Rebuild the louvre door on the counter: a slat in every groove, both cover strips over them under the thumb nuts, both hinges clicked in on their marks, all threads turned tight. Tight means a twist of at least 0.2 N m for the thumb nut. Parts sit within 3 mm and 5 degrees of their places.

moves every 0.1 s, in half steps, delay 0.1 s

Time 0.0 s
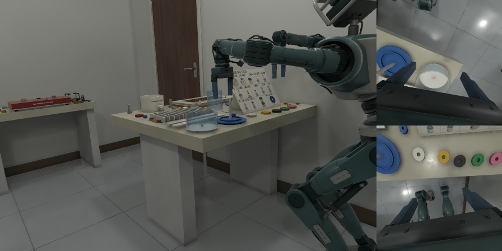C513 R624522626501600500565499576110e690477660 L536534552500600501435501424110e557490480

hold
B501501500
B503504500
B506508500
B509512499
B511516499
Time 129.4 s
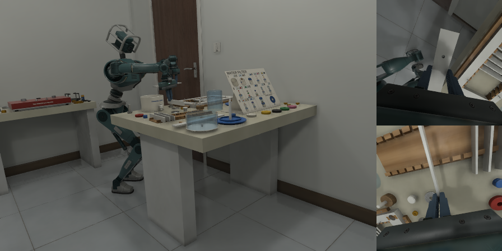C513 R466554689512599507417514445005e384497683 L464536847500600499583500445035e439492918

R531490612512496483500e510494504
R531494612510496485500
R531496609510498485500
R533498611510498485500
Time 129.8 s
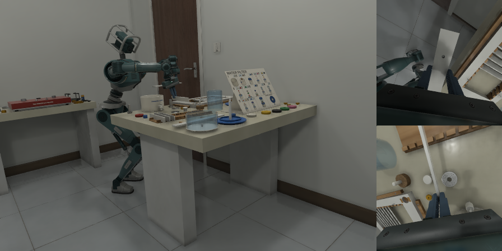C513 R472552712523596514421527445005e387495684 L464536847500600499583500444035e439492918

R531498612510498485500
R531498612510496485500
R531498612512496483500e539496520
R531498612512498483500
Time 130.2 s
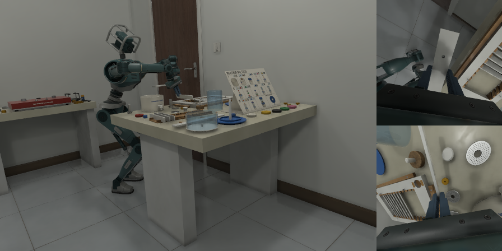C513 R479552735533592521426539446005e394496687 L464536847500600499583500444035e439492918

R530498611510498485500
R530500611510498485500
R531502609510498485500
R531502612512496483500
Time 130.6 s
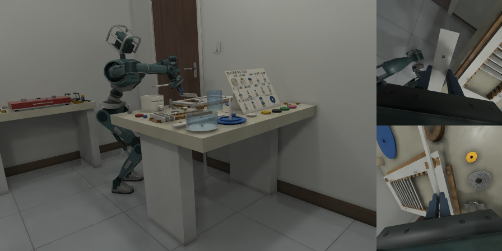C513 R486552762544585529432553449005e407496695 L464536847500600499583500444035e439492918

R530506611512496483500
R531510609510498485500e555514550
R530516608510498485500e555518556
R530522605510498485500e550524557
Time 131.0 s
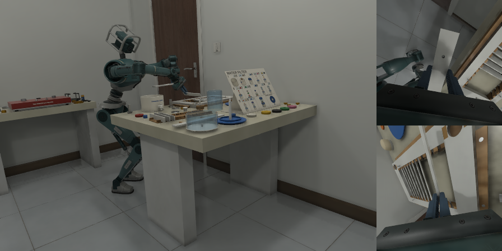C513 R492553782551578536439562451005e416499703 L464536847500600499583500444035e439492918

R526534587509498489500e542532554 Le499506501
R523538564506498492500
R517534537503500494500
R510530518
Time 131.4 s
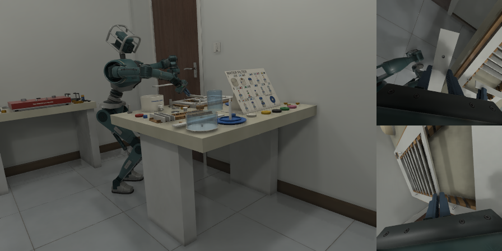C513 R497560799557572541445570454005e425504715 L464536847500600499583500444035e439492918

R506518506
R503510500
hold
hold
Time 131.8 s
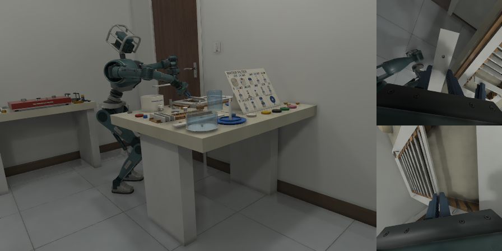C513 R498564800557571541445570454005e426508717 L464536847500600499583500444035e439492918

R500500500
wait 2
R500502500497502497500
R503506503494508494500
R504508504493510493500
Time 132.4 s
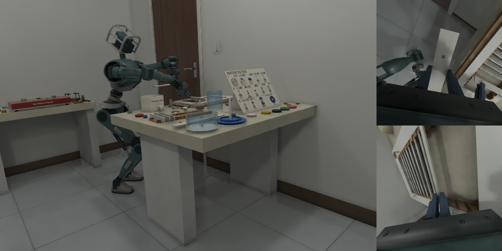C513 R498564800559571539445570454005e426508717 L464536847500600499583500444035e439492918

R507506504
R506506503
R506506503
R503506506499500499500
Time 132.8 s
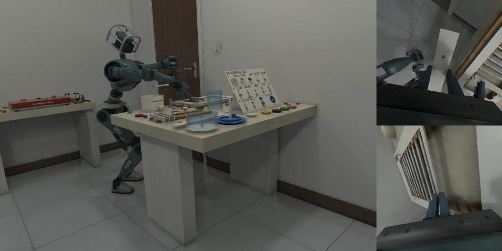C513 R499566801562570535445570454005e427510719 L464536847500600499583500444035e439492918

R504506507
R503506506500500500500
R503506506
R503504506501498501500
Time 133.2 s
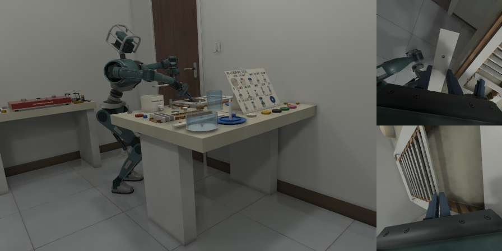C513 R500567802562570535446570454005e428511721 L464536847500600499583500444035e439492918

R503504503503496503500
R504502501504496501500
R503502500504496501500
R503502500
